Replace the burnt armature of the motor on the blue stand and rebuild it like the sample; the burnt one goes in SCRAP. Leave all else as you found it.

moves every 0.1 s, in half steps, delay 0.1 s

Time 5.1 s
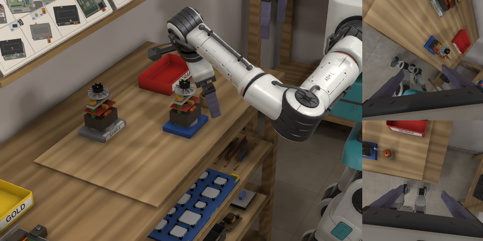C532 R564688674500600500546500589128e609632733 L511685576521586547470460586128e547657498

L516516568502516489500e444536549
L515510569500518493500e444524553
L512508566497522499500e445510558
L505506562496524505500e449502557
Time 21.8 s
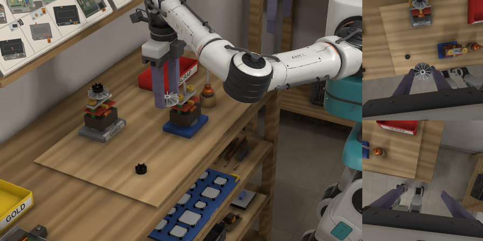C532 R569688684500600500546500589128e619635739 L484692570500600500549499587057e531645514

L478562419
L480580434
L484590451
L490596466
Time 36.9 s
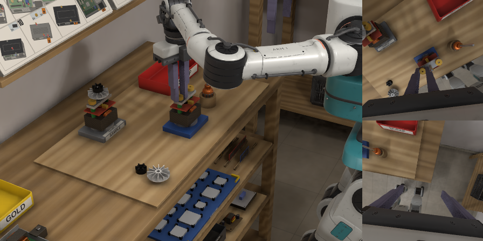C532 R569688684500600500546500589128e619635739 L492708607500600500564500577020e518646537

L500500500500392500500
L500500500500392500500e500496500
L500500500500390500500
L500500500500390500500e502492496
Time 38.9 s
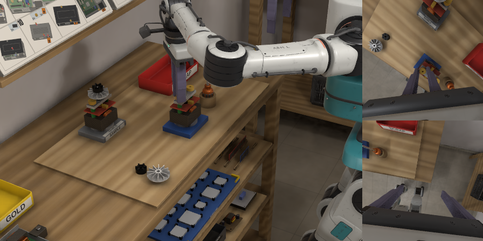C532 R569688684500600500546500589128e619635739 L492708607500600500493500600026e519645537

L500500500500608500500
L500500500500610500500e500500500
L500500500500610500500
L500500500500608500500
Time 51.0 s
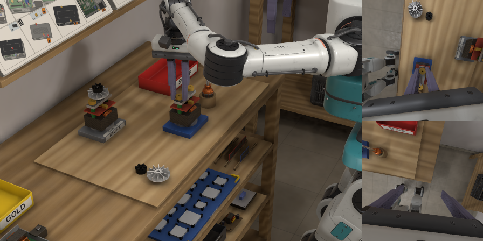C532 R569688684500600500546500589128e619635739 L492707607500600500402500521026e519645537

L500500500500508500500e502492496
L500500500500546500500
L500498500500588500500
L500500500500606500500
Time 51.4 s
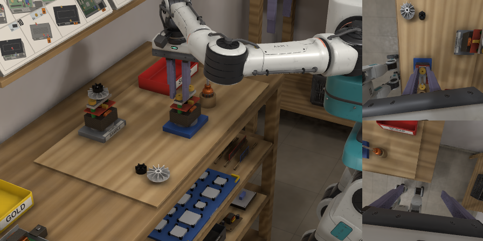C532 R569688684500600500546500589128e619635739 L492707607500600500415500553026e519645537

L499500498500608500500e500500500
L500500500500608500500
L500500500500610500500
L500500500500610500500
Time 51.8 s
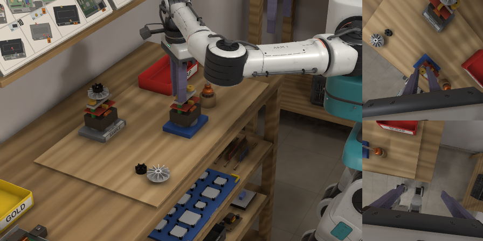C532 R570688684500600500546500589128e619635739 L492707607500600500482500598026e519645537

L500500500500608500500e500500500
L500500500500608500500
L500500500500610500500
L500500500500610500500
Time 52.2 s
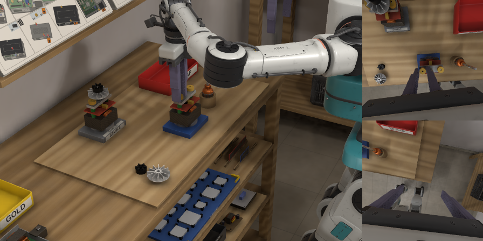C532 R569688684500600500546500589128e619635739 L492707607500600500561499579026e518646537

L500500500500608500500e499496503
L500500500500608500500
L500500500500610500500
L500500500500610500500
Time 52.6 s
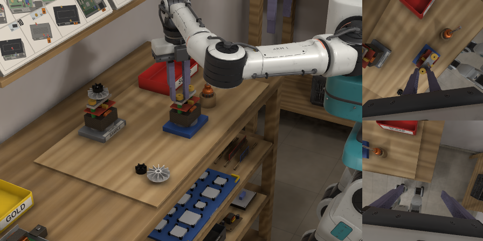C532 R570688684500600500546500589128e619635739 L492707607501600500600499508026e518647537

L500500500501608502500e500500500
L500500500501608502500
L500500500500610500500
L500500500500610500500
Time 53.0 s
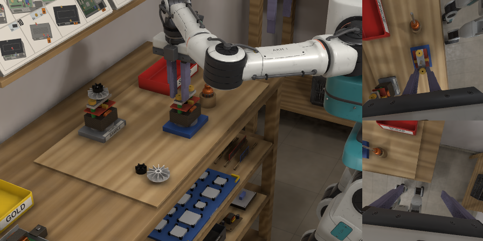C532 R570688684500600500546500589128e619635739 L492707607500600500572500431026e518647537

L500500500500608500500e500500500
L500500500500608500500
L500500500501608502500
L500500500500610500500e500498500
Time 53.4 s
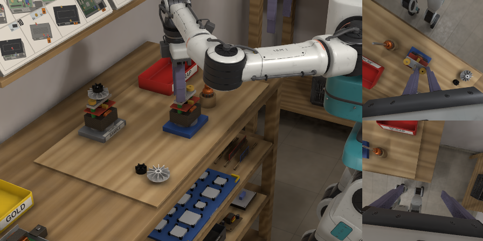C532 R569688684500600500546500589128e619635739 L492707607500600500498500400026e518648537

L499500498500602500500
L500500500500562500500
L500502500500520500500
hold
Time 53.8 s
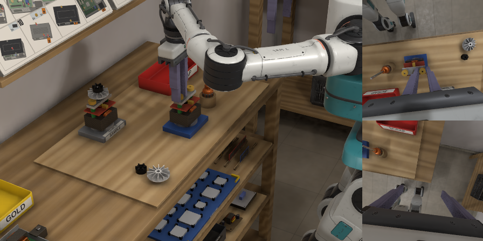C532 R569688684500600500546500589128e619635739 L492707607500600500451500413026e518648537

L500500500500500500485
hold
hold
hold
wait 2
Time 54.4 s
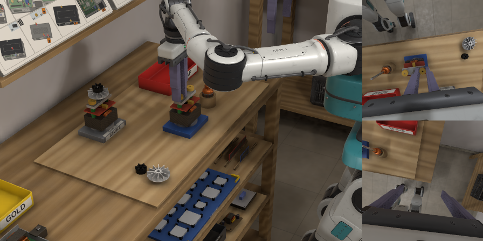C532 R569688684500600500546500589128e619635739 L492707607500600500451500413021e518648537

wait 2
L500500500500454500500
L500500500500408500500
L500500500500392500500e502494496
L500500500500390500500
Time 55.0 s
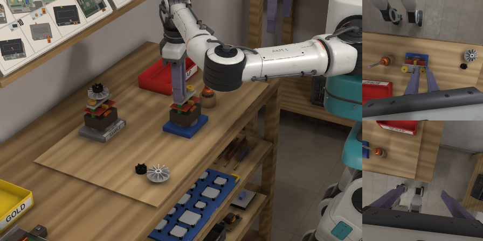C532 R569688684500600500546500589128e619635739 L492707607500600500494500400021e518648537

L500500500500390500500
L500500500500392500500
L500500500500392500500e500496500
L500500500500390500500
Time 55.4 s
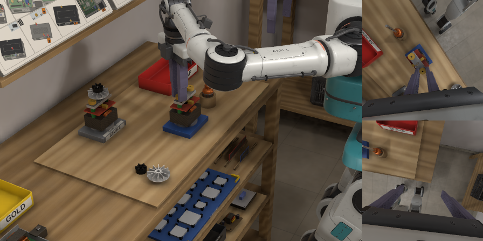C532 R569688684500600500546500589128e619635739 L492707607500600500570500428021e518647537

L500500500500390500500e502492496
L500500500500392500500
L500500500500392500500
L500500500500390500500
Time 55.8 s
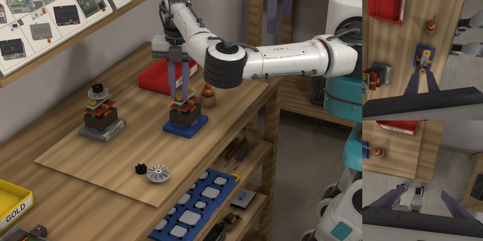C532 R569688684500600500546500589128e619635739 L492707607500600500600500504021e518647537

L500500500500390500500e500496500
L500500500500392500500
L500500500500392500500
L500500500500390500500e499494503
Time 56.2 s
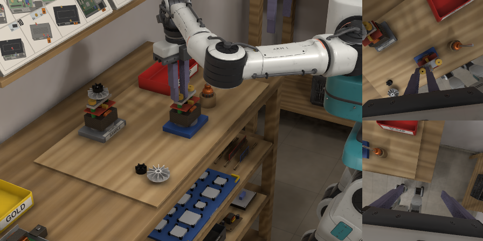C532 R569688684500600500546500589128e619635739 L492707607500600500564500577021e518646537

L500500500500390500500
L500500500500392500500
L500500500500392500500e502492499
L500500500500390500500
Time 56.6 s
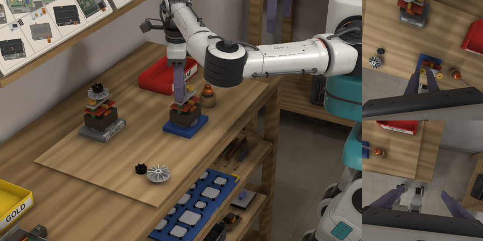C532 R569688684500600500546500589128e619635739 L492707607500600500486500599021e519645537

L500500500500390500500
L500500500500392500500
L500500500500392500500
L500500500500398500500e500496500
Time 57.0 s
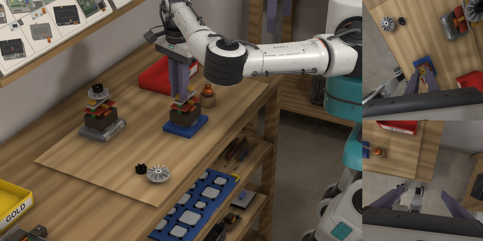C532 R569688684500600500546500589128e619635739 L492707607500600500417500556021e519645537

L500500500502436499500
hold
L500500500500498500500
hold
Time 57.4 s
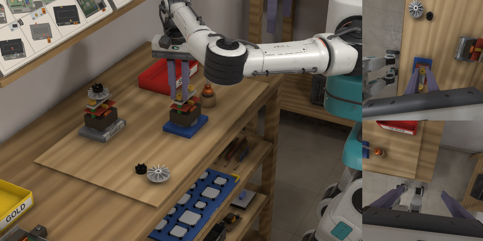C532 R569688684500600500546500589128e619635739 L492707607500600500402500521021e519644537

hold
L500496500
L500492500
hold
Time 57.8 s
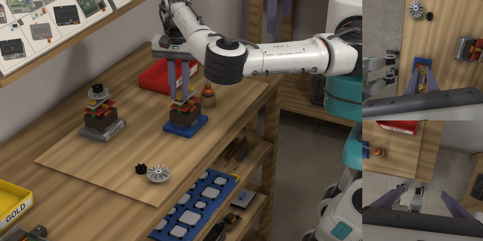C532 R569688684500600500546500589128e619635739 L492707607500600500402500521021e519644537

hold
hold
L500486500500502500500
L499474498500506500500
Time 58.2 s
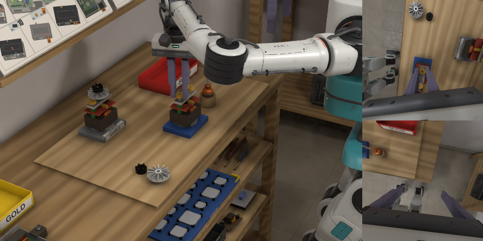C532 R569688684500600500546500589128e619635739 L493706607500600500402500521021e519644537

L492468491500522500500
L483470482500540500500
L464482464500556500500e508492483
L448494446500568500500
